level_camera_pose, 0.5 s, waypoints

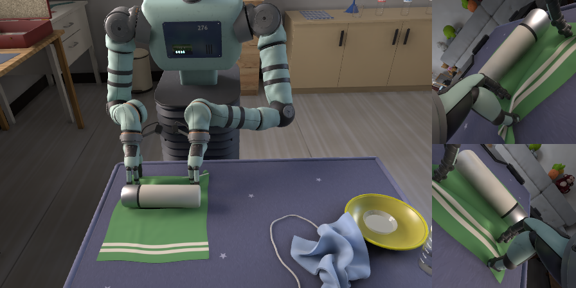R -253 634 799, 1 100 -2, -4 -2 -100, 38, tips 12 6 105, 17 52 106, 4 63 105. L -79 634 794, 0 100 -2, 3 2 100, 36, tips 12 -8 105, 18 -49 106, 3 -63 106. Base. Camera 1317, -1 54 84, 100 3 0
R437659450501600498496498400038t500500500i500500500m500500500 L480659449500600498503502600036t500500500i500500500m500500500 B500500500

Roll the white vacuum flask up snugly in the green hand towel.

R437659450501600499497499400003t501525497i499484494m500491499 L480659449500600498504502600000t502475496i499516494m500509498
